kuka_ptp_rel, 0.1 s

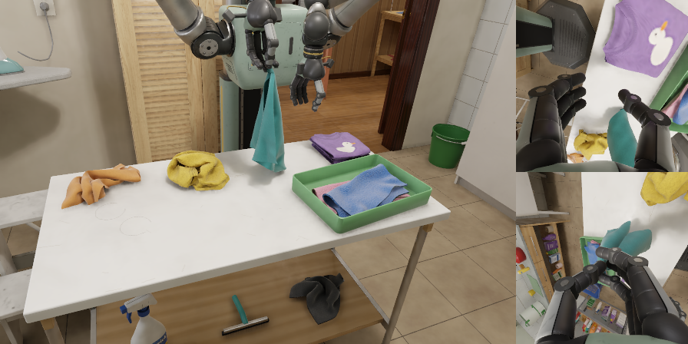R joints 157 40 -115 120 -77 26 -19, 492 -196 1138, 46 0 -89, -88 -9 -46, 0, tips 0 -3 142, 23 0 144, 0 14 149, -23 0 143. L joints 134 17 -104 127 -62 33 35, 351 21 959, -1 0 -100, 98 19 -1, 48, tips 0 34 145, 23 -33 147, 0 -32 146, -23 -32 147. Torso joints 604. Base. Camera 1327 -592 1374, -78 36 -51, 40 92 3

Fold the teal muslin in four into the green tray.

L: GRIP(48.3)
